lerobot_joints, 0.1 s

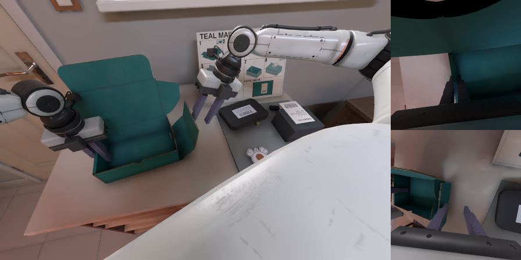R joints 94 70 -94 115 103 -71 55, 421 -232 959, 8 36 -93, -19 -91 -37, 50. L joints 101 24 -114 89 101 -70 50, 492 109 890, 1 0 -100, -20 -98 0, 9. Torso joints 370. Base. Head -31 52. Camera 132 -39 1333, 54 -32 -78, -51 -86 0
{"right_j1.pos": 94.0, "right_j2.pos": 69.6, "right_j3.pos": -94.0, "right_j4.pos": 115.0, "right_j5.pos": 103.3, "right_j6.pos": -70.8, "right_j7.pos": 55.0, "right_grip.pos": 39, "left_j1.pos": 101.0, "left_j2.pos": 24.1, "left_j3.pos": -114.2, "left_j4.pos": 89.3, "left_j5.pos": 100.6, "left_j6.pos": -70.3, "left_j7.pos": 49.8, "left_grip.pos": 7, "t1.pos": 370.4, "forward.pos": 0.0, "left.pos": 0.0, "turn_left.pos": 0.0, "pan.pos": -30.9, "tilt.pos": 51.5}

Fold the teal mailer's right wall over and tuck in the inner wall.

{"right_j1.pos": 94.1, "right_j2.pos": 66.3, "right_j3.pos": -95.0, "right_j4.pos": 114.3, "right_j5.pos": 106.5, "right_j6.pos": -64.1, "right_j7.pos": 56.0, "right_grip.pos": 39, "left_j1.pos": 99.9, "left_j2.pos": 23.6, "left_j3.pos": -114.6, "left_j4.pos": 87.9, "left_j5.pos": 100.7, "left_j6.pos": -70.1, "left_j7.pos": 49.1, "left_grip.pos": 0, "t1.pos": 369.5, "forward.pos": 0.0, "left.pos": 0.0, "turn_left.pos": 0.0, "pan.pos": -30.9, "tilt.pos": 51.5}
